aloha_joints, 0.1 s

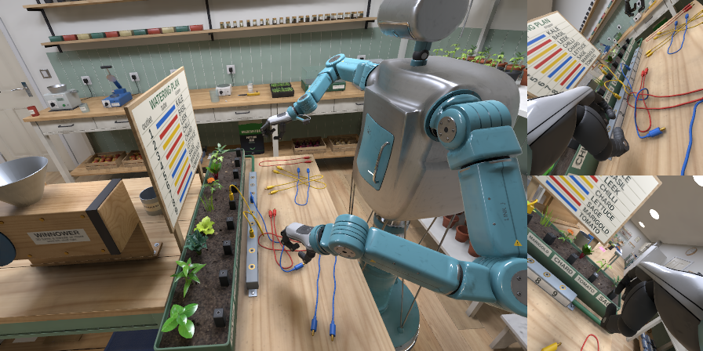R joints 104 85 -126 135 7 -49 89, 444 -332 175, 36 0 -93, 93 0 36, 12, tips 17 28 106, 18 66 108, 6 44 74. L joints 1 48 -4 119 67 -57 -28, 416 257 101, 19 -12 -97, -65 73 -22, 10, tips 17 -29 106, 18 -64 107, 6 -43 74. Torso joints 380. Base. Camera 479 717 652, 1 -84 -54, -100 3 -7
[0.015, 0.831, -0.071, 2.083, 1.170, -0.995, -0.494, 0.10, 0.017, -0.029, 0.106, 0.018, -0.064, 0.107, 0.006, -0.043, 0.074, 1.810, 1.476, -2.206, 2.357, 0.114, -0.862, 1.549, 0.13, 0.017, 0.028, 0.106, 0.018, 0.066, 0.108, 0.006, 0.044, 0.074, 0.380, 0.000, 0.000, 0.000]

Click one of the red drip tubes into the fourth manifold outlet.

[0.196, 0.827, -0.268, 1.942, 1.271, -1.128, -0.705, 0.09, 0.017, -0.029, 0.107, 0.018, -0.065, 0.108, 0.006, -0.043, 0.075, 1.808, 1.475, -2.207, 2.355, 0.112, -0.860, 1.551, 0.13, 0.017, 0.027, 0.107, 0.018, 0.066, 0.108, 0.006, 0.044, 0.074, 0.380, 0.000, 0.000, 0.000]
